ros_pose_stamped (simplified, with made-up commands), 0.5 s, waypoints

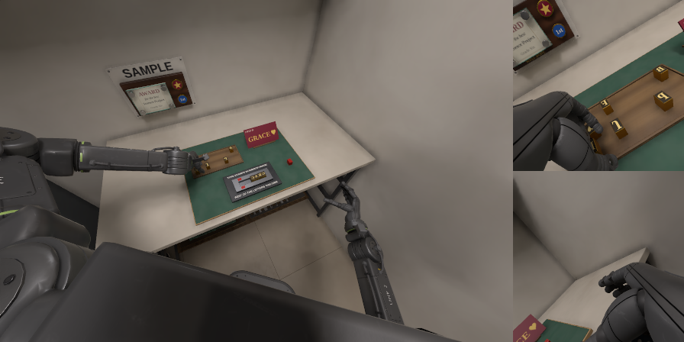R 484 -190 75, 61 78 -10, 79 -61 7, 81, tips 13 -10 103, 18 89 104, 3 90 105, -11 90 102, -24 88 86. L 482 336 67, 15 -20 -97, -79 -61 0, 18, tips 12 -18 105, 13 -61 106, 6 -37 62, -8 -34 55, -18 -33 50. Base. Camera 123 19 624, 57 14 -81, 23 -97 0
right_pose: {position: {x: 0.4838, y: -0.1901, z: 0.0750}, orientation: {x: -0.655, y: -0.346, z: -0.614, w: 0.274}}
right_gripper: {position: 0.0806}
right_thumb: {thumb_x: 0.0125, thumb_y: -0.0103, thumb_z: 0.1033}
right_index: {index_x: 0.0178, index_y: 0.0890, index_z: 0.1043}
right_middle: {middle_x: 0.0033, middle_y: 0.0896, middle_z: 0.1053}
right_ring: {ring_x: -0.0106, ring_y: 0.0899, ring_z: 0.1022}
right_little: {little_x: -0.0236, little_y: 0.0879, little_z: 0.0858}
left_pose: {position: {x: 0.4822, y: 0.3357, z: 0.0672}, orientation: {x: 0.891, y: -0.437, z: 0.110, w: 0.056}}
left_gripper: {position: 0.0185}
left_thumb: {thumb_x: 0.0124, thumb_y: -0.0179, thumb_z: 0.1047}
left_index: {index_x: 0.0127, index_y: -0.0610, index_z: 0.1058}
left_middle: {middle_x: 0.0057, middle_y: -0.0369, middle_z: 0.0617}
left_ring: {ring_x: -0.0085, ring_y: -0.0343, ring_z: 0.0551}
left_little: {little_x: -0.0180, little_y: -0.0330, little_z: 0.0498}
base: {forward: 0.0000, left: 0.0000, turn_left: 0.000}

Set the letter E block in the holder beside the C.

right_pose: {position: {x: 0.4844, y: -0.1905, z: 0.0744}, orientation: {x: -0.655, y: -0.345, z: -0.614, w: 0.274}}
left_pose: {position: {x: 0.4800, y: 0.3722, z: 0.0578}, orientation: {x: 0.885, y: -0.435, z: 0.149, w: 0.069}}
left_gripper: {position: 0.0186}
left_thumb: {thumb_x: 0.0125, thumb_y: -0.0176, thumb_z: 0.1047}
left_index: {index_x: 0.0127, index_y: -0.0611, index_z: 0.1057}
left_middle: {middle_x: 0.0056, middle_y: -0.0370, middle_z: 0.0619}
left_ring: {ring_x: -0.0085, ring_y: -0.0342, ring_z: 0.0546}
left_little: {little_x: -0.0178, little_y: -0.0330, little_z: 0.0498}
base: {forward: 0.0000, left: -0.0002, turn_left: 0.000}
